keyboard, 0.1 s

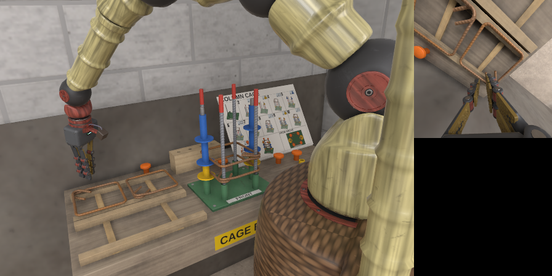R -415 406 840, -14 98 17, -37 11 -92, 16. Base. Camera 518, -2 35 94, 100 5 0

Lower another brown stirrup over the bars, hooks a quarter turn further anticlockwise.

> a1 f10
